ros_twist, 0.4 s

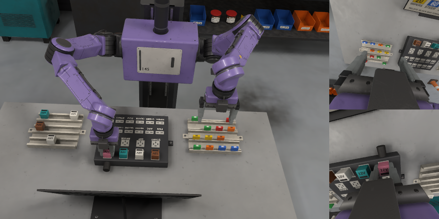R 573 -172 62, 0 0 -100, 2 -100 0, 28. L 548 203 257, 0 0 -100, 0 -100 0, 94. Base. Camera 1230 15 1030, -68 2 -74, -3 100 5

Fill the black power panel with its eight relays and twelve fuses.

right_twist: {linear: {x: 0.000, y: 0.000, z: 0.000}, angular: {x: 0.00, y: 0.01, z: 0.00}}
right_gripper: {position: 0.046}
left_twist: {linear: {x: 0.000, y: 0.000, z: 0.000}, angular: {x: 0.00, y: 0.00, z: 0.00}}
left_gripper: {position: 0.094}
cmd_vel: {linear: {x: 0.000, y: 0.000}, angular: {z: 0.000}}
